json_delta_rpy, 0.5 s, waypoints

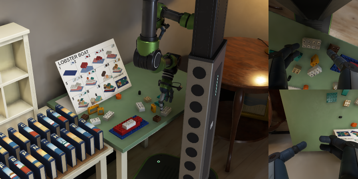R 260 -306 995, 0 0 -100, 26 97 0, 30, tips 0 -24 130, 12 23 131, -12 23 131. L 75 16 802, 0 -1 -100, 4 100 -1, 73, tips 0 46 145, 12 -44 147, -12 -45 146. Base. Camera -534 1718 1967, 36 -78 -51, -91 -42 1

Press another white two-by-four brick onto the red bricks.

{"right": {"position": {"x": 0.0, "y": 0.2, "z": 0.0}, "thumb": {"thumb_x": 0.0, "thumb_y": 0.0, "thumb_z": -0.1}, "index": {"index_x": 0.0, "index_y": -0.1, "index_z": 0.3}, "middle": {"middle_x": 0.0, "middle_y": -0.2, "middle_z": -0.1}}, "left": {"position": {"x": -5.0, "y": -8.2, "z": -12.2}, "rotation": {"roll": 0.6, "pitch": -0.1, "yaw": -2.8}, "grip": 0.59, "thumb": {"thumb_x": 0.0, "thumb_y": 0.3, "thumb_z": 0.0}, "index": {"index_x": 0.0, "index_y": -0.9, "index_z": -0.1}, "middle": {"middle_x": 0.0, "middle_y": -0.7, "middle_z": -0.1}}, "base": {"forward": 0.1, "left": 0.0, "turn_left": 0.0}}
